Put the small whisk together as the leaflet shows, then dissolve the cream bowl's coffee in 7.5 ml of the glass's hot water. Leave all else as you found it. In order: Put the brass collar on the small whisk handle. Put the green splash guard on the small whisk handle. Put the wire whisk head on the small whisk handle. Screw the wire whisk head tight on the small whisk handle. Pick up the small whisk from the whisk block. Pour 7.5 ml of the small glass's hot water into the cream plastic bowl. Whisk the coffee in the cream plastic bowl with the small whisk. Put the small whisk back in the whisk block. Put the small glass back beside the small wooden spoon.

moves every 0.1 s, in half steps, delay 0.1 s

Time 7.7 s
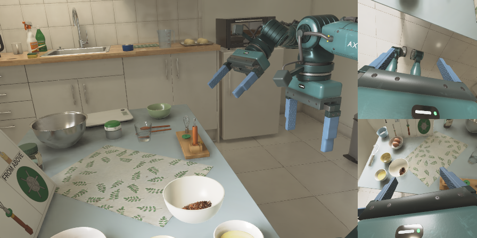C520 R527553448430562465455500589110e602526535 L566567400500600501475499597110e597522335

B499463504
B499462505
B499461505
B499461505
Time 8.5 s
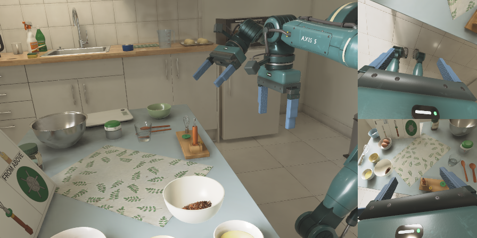C520 R518553478431562462452500588110e590526567 L558567431500600500472500596110e591522367

B499459505
B499460505
B499460505
B499461505
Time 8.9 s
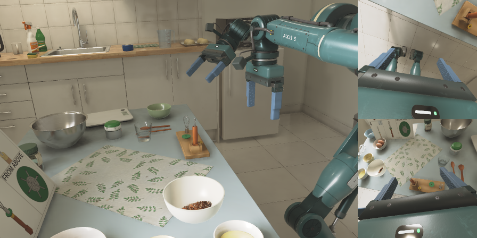C520 R513553493431562462451500587110e584526583 L554567447500600501471500596110e587522383

B499461505
B499461505
B498461505
B498461504
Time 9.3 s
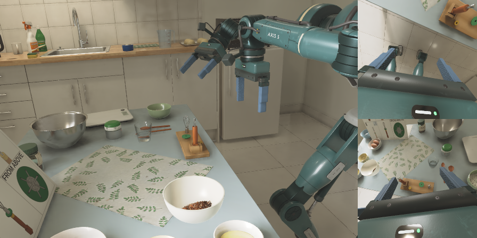C520 R508553508432562460450500587110e577526599 L549567462500600500469500595110e584522399

B499462504
B499463505
B499465505
B499465504
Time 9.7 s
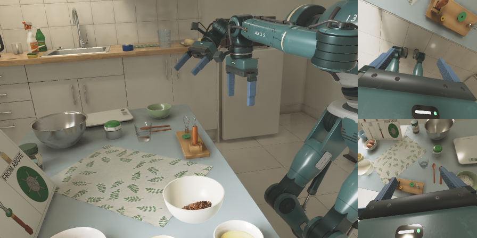C520 R503553522433562459449500586110e571526614 L545567477500600500468500595110e581522414

B499466504
B499467504
B499468504
B499469504
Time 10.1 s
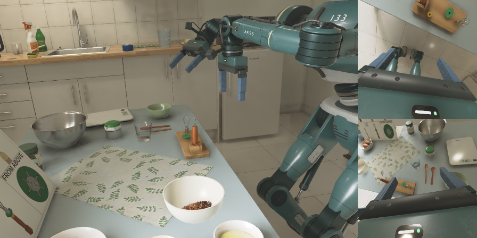C520 R498553535433562459448500585110e565526627 L541567490500600500467500594110e577522427

B499470503
B499471503
B499472504
B499474504
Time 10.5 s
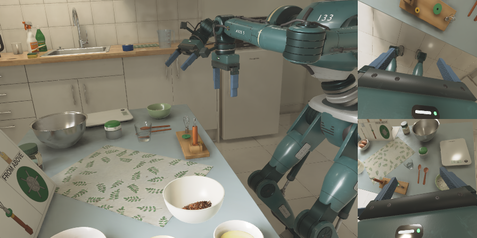C520 R494553546434562458447500585110e560526639 L537567502500600500466500594110e574522439

B499475503
B500477502
B500478502
B499479503
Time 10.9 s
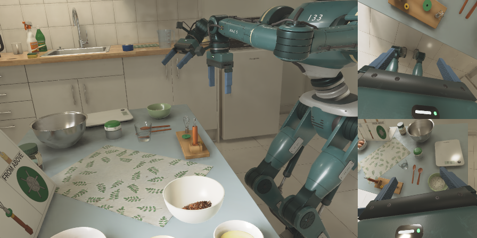C520 R490553555434562457446500584110e555526648 L533567511500600500465500594110e571522448

B499480503
B499482502
B500484502
B500486502
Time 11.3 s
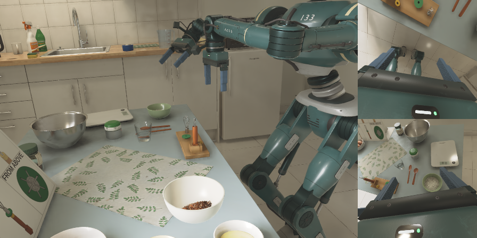C520 R487553562434562457445500584110e552526655 L531567518500600500464500593110e569522456

B499487501
B499489501
B500490501
B500492501
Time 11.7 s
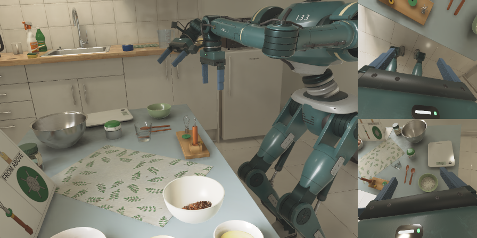C520 R485553566434562456445500583110e550526660 L529567523500600500464500593110e568522460

B500494501
B500496501
B500497500
hold
